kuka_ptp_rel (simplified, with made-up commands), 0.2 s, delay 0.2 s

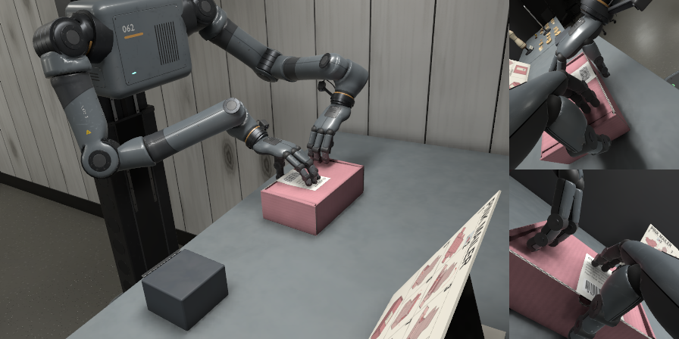R joints 14 8 -45 104 151 68 -125, 516 79 71, 38 2 -92, 92 1 38, 96, tips 17 -13 122, 29 101 125, 6 106 125, -18 107 121. L joints 21 43 -18 97 84 -87 -59, 508 211 94, -8 -3 -100, -4 100 -3, 47, tips 17 -15 124, 26 -78 125, 6 -79 124, -15 -79 121. Torso joints 693. Base. Camera 1158 -808 627, -60 68 -43, 77 63 -8

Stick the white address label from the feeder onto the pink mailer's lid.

R: PTP_REL {A1 -0.27, A2 0.32, A3 -0.51, A4 1.81, A5 -0.77, A6 0.76, A7 -0.09}
R: GRIP(93.0)
R: SET_thumb({thumb_x -0.1, thumb_y 1.0, thumb_z 0.4})
R: SET_index({index_x 0.2, index_y 2.4, index_z 0.2})
R: SET_middle({middle_x 0.0, middle_y 1.7, middle_z -0.8})
R: SET_ring({ring_x 0.0, ring_y -1.0, ring_z 0.0})
L: PTP_REL {A1 -0.17, A2 0.08, A3 0.09, A4 0.26, A5 0.04, A6 0.00, A7 0.06}
L: GRIP(49.5)
